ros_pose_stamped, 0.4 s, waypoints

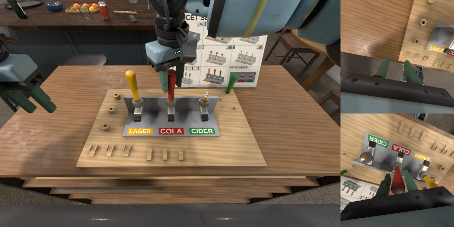R 496 -5 185, 0 0 -100, -53 85 0, 36. L 405 316 192, 0 0 -100, 0 -100 0, 40. Base. Head 0 51. Camera 185 0 437, 63 0 -78, 0 -100 0
right_pose: {position: {x: 0.4959, y: -0.0045, z: 0.1848}, orientation: {x: 0.278, y: -0.961, z: -0.001, w: 0.002}}
right_gripper: {position: 0.0362}
left_pose: {position: {x: 0.4045, y: 0.3163, z: 0.1915}, orientation: {x: 1.000, y: 0.000, z: 0.001, w: 0.001}}
left_gripper: {position: 0.0397}
base: {forward: 0.0000, left: 0.0000, turn_left: 0.000}
head: {pan: -0.001, tilt: 0.891}

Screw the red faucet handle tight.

right_pose: {position: {x: 0.4963, y: -0.0046, z: 0.1837}, orientation: {x: 0.683, y: -0.730, z: 0.000, w: 0.002}}
left_pose: {position: {x: 0.4044, y: 0.3163, z: 0.1914}, orientation: {x: 1.000, y: 0.000, z: 0.002, w: 0.002}}
base: {forward: -0.0007, left: -0.0002, turn_left: 0.000}
